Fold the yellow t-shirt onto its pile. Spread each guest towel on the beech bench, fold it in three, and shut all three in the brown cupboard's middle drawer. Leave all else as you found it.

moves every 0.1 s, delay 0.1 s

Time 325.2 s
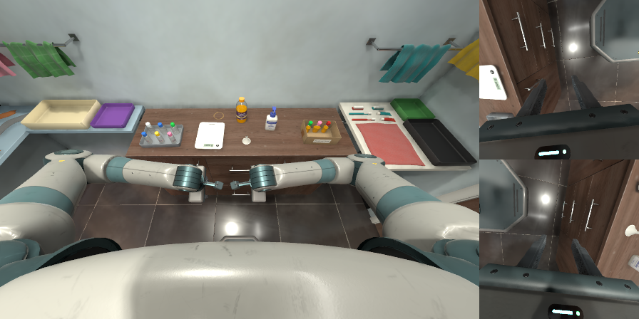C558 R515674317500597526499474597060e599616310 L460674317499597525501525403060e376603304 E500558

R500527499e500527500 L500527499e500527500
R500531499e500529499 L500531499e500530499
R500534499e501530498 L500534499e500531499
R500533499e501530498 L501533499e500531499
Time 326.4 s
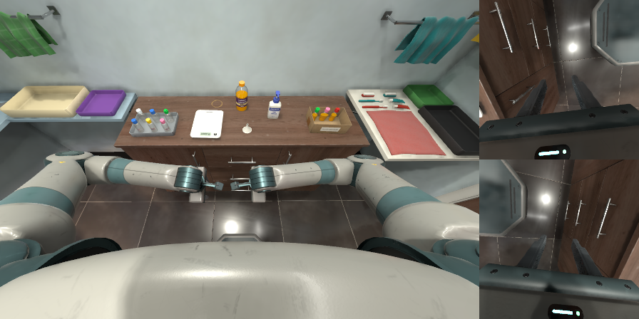C558 R515676318500597526499474597060e599616309 L460676317499597525501525403060e376603303 E500558

R500527499e500528501 L501527499e500528501
R500529499e500529500 L501529499e500529500
R500528499e501528500 L500528499e500528500
R500528499e501528500 L500528499e500528500
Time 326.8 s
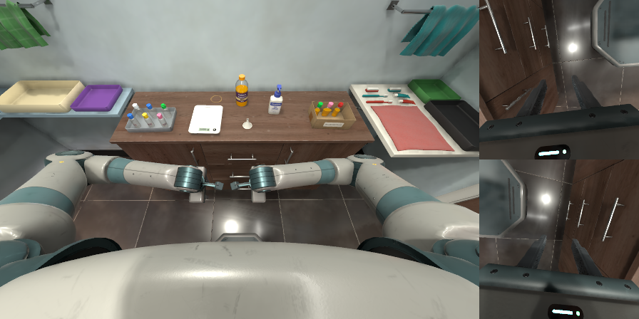C558 R515676318500597526499474597060e599616310 L460676317499597525501525403060e376603304 E500558

R501527499e501527500 L500527499e500528500
R501527499e501527500 L500527499e500527501
R501527499e501527501 L500527499e500527501
R500527499e500528501 L500526499e500527501
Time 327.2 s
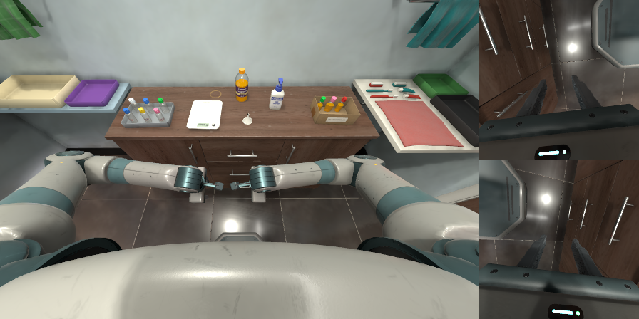C558 R515676318500597526499474597060e599616309 L460676317499597525501525403060e376603304 E500558

R500528499e500529500 L500528499e500529500
R500528499e500529500 L501528500e500529500
R500527500e500528500 L501528499e500529500
R500528500e500528500 L501528499e500528500
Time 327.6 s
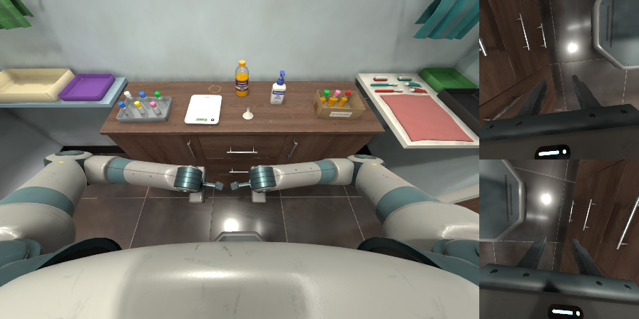C558 R515676318500597526499474597060e599617310 L460676317499597525501525403060e376604304 E500558

R500527500e500527500 L500527499e500528500
R500527499e500527501 L500526499e500527501
R500527499e500528501 L500527500e500528501
R500528499e500528501 L500528500e500528501
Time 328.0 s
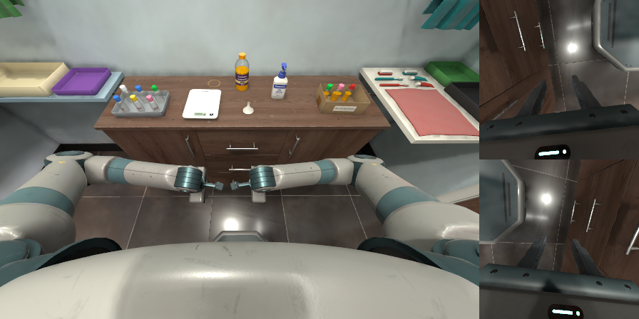C558 R515676318500597526499474597060e599616310 L460676317499597525501525403060e376603304 E500558

R501528499e501529500 L500528499e500529500
R501528499e501528500 L500528499e500528500
R501527499e501528500 L500527499e500528500
R500528499e500528500 L501527499e500528500
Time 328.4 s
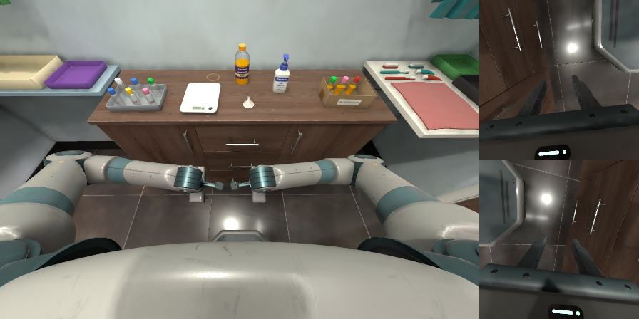C558 R515676318500597526499474597060e599617310 L460676317499597525501525403060e376604304 E500558

R500528500e500528500 L501528500e500528500
R500527500e500528500 L501527499e500528500
R500527500e500528500 L500527500e500528500
R500527499e500528501 L500527499e500527501
